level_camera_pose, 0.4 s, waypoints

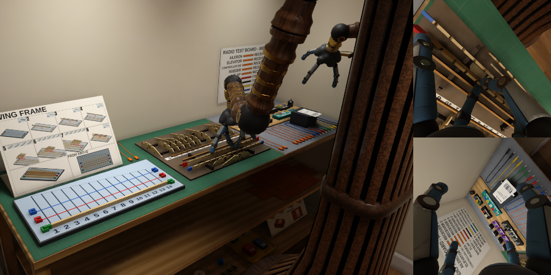R 609 391 1829, -2 77 64, -75 41 -51, 195, tips 0 -110 179, 109 0 179, 0 109 179, -109 0 179. L 162 677 1467, 9 99 -10, 66 -14 -74, 0, tips 0 9 178, 137 0 165, 0 -10 178, -137 0 164. Base. Camera 1483, 2 40 92, 100 -5 0
R652598707498577564425541449195t500500500i500500500m500500500r500500500 L541669617509599490566486426000t500500500i500500500m500500500r500500500 B500500500

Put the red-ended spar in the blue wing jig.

R652598707499577564425542448195 L533659611508599490566488426001t500471477i493500505m500541464r508500505 B500499500
